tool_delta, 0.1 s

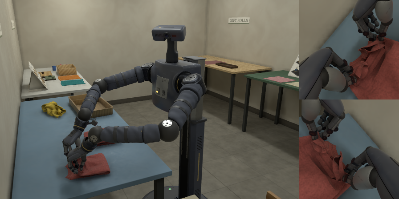R -392 673 1197, 6 99 -8, -64 -2 -77, 1, tips 15 40 125, 21 55 127, 5 56 125, -12 48 122, -28 50 109. L -342 671 1084, -1 100 10, 100 2 -8, 1, tips 17 -37 125, 22 -53 126, 4 -53 126, -13 -47 122, -28 -49 109. Base. Camera 724, 0 30 96, 100 1 0

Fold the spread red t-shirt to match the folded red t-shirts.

R499501500500500500499t505539479i498475488m500489495r500500500l500500500 L499500500500500500499t504461479i497525489m500512494l500500500 B500500500
